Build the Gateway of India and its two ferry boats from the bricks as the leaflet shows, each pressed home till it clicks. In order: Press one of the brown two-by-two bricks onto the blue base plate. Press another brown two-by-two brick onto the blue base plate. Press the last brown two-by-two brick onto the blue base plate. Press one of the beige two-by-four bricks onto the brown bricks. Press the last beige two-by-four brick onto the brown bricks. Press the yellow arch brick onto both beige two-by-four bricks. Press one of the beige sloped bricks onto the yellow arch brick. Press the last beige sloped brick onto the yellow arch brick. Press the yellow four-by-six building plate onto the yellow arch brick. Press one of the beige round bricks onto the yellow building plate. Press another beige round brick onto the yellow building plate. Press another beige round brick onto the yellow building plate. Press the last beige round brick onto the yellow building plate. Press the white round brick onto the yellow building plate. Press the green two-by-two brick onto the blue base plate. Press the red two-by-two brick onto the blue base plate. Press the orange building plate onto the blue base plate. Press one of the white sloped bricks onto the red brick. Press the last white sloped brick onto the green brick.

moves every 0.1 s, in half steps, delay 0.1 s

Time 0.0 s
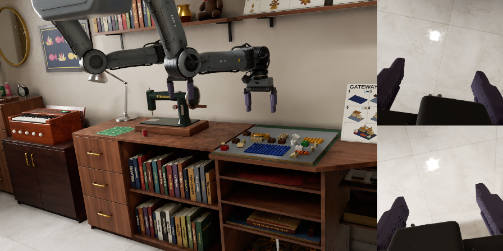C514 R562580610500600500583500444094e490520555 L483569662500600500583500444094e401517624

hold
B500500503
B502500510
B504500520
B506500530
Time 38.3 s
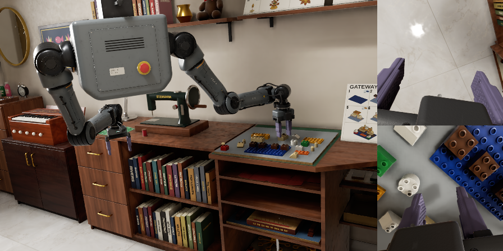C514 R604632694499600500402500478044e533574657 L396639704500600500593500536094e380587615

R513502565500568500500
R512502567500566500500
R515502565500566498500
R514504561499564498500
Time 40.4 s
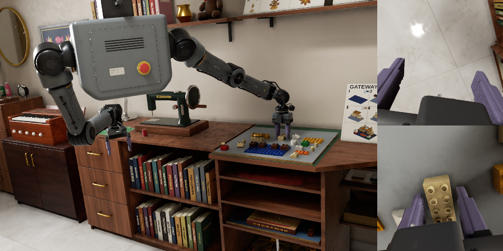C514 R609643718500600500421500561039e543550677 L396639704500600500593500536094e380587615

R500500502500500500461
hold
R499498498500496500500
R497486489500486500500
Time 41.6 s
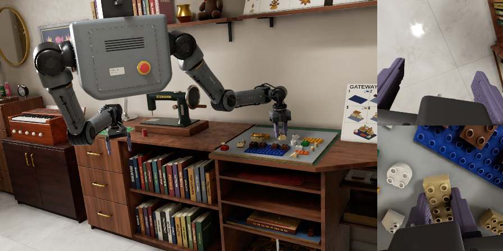C514 R600635695501600500403501474030e529578655 L396639704500600500593500536094e380587615

R474490432500424502500
R477490435500426502500
R478492441500434500500
R483496454500448500500
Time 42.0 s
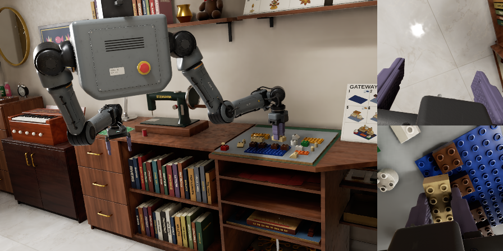C514 R594632681500600501432501427030e523585637 L396639704500600500593500536094e380587615

R487504468498462500500
R496506484498480500500
R499508496
R500506500
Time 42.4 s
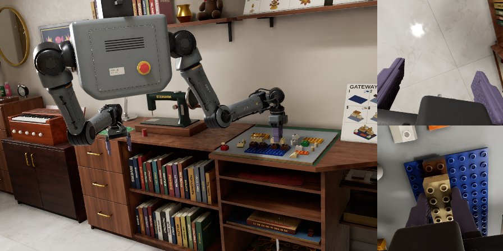C514 R593634677500600500446500416030e520587633 L396639704500600500593500536094e380587615

R500504502
hold
R500500500
hold
hold
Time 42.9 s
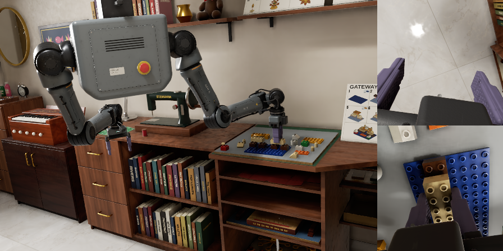C514 R593634677500600500446500416030e520587633 L396639704500600500593500536094e380587615

R500502500
R502504500
R502508500
R500508500
R499510498
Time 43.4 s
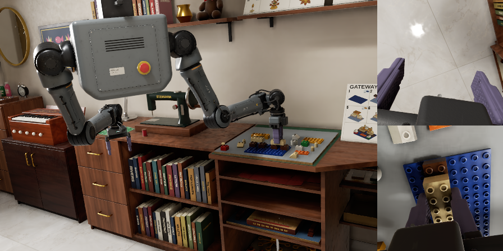C514 R593635677500600500446500416030e519587634 L396639704500600500593500536094e380587615

R500514498
R500520498
R500524500
hold
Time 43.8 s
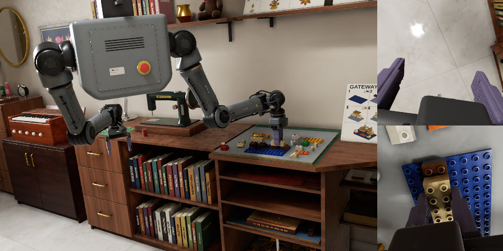C514 R593636677500600500446500416030e519587635 L396639704500600500593500536094e380586615

hold
hold
R500510498
R500502500500500500510
R500500500500500500508
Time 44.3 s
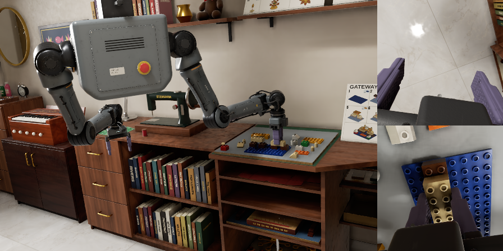C514 R593636677500600500446500416030e519587635 L396639704500600500593500536094e380587615

hold
hold
R500496500
R500478502
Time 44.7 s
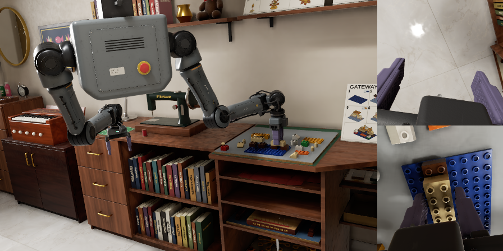C514 R593636677500600500446500416038e519587635 L396639704500600500593500536094e380587615

R499462506500500500506
R492462525
R482472547500502500500
R470488569
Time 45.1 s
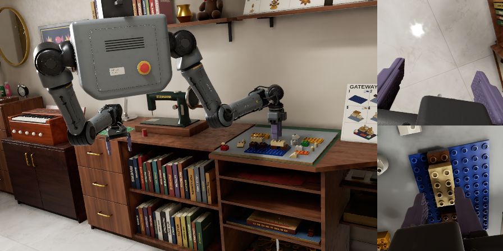C514 R591629682500600500445500416038e523586633 L396639704500600500593500536094e380587615

R464500586500504500500
R463510592
R465514592500502500500
R466516588502504500500
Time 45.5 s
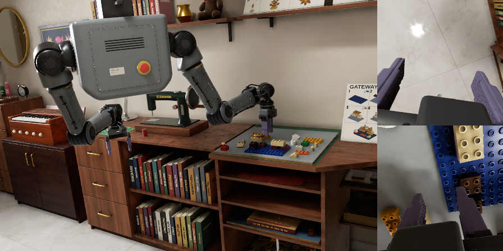C514 R583630702500600499443499418044e522584644 L396639704500600500593500536094e380587615

R467516582
R472516569500502500500
R478518554
R486518532
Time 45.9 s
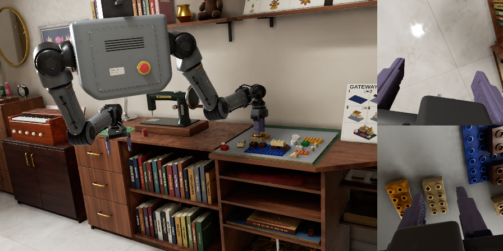C514 R577634718500600499442499419044e519582656 L396639704500600500593500536094e380587615

R492514515
R497510503
hold
hold
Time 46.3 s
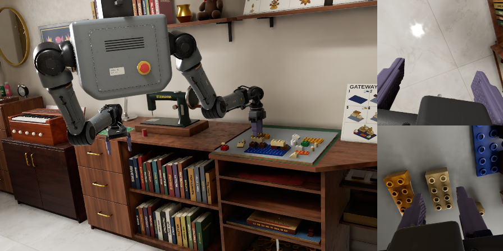C514 R576636720500600500442500419044e518581658 L396639704500600500593500536094e380587615

hold
hold
hold
R500500498
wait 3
R500514500
R500526502
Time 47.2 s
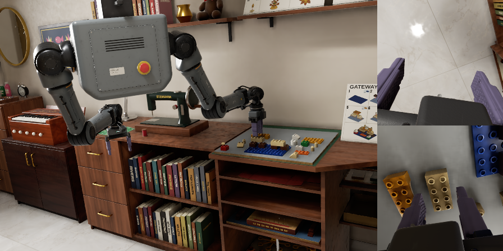C514 R576636719500600500442500419044e517582658 L396639704500600500593500536094e380587615

R498530501
R500526500
R500516500
hold
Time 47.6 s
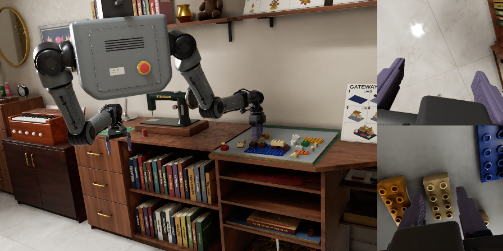C514 R576642720499600500442499419044e515582660 L396639704500600500593500536094e380587615

hold
R500500500500500500460
R500500500500500500460
R500500500500500500460
R500500500
hold
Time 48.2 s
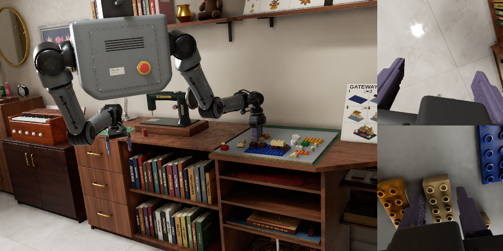C514 R576643720500600500442499419039e515582660 L396639704500600500593500536094e380587615

R500500500500500500468
R500498498
R500484485
R498468468500498500500
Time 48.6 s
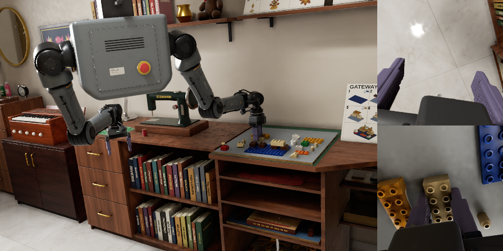C514 R575642719500600500442499419030e515582659 L396639704500600500593500536094e380587615

R494466441
R492470418500496500500
R491476405500496500500
R490480407500496500500
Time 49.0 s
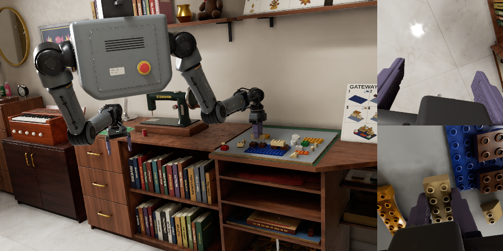C514 R574635705500600500444500417030e517587640 L396639704500600500593500536094e380587615

R492488424500496502500
R497498448
R498506475
R500508492
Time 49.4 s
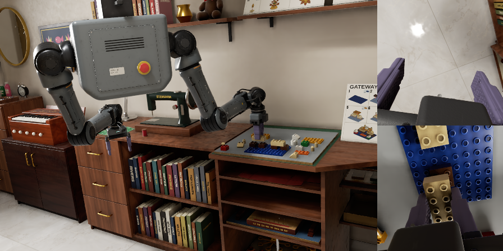C514 R573633690500600500446500416030e515589630 L396639704500600500593500536094e380587615

R500506500
hold
R500502500
hold
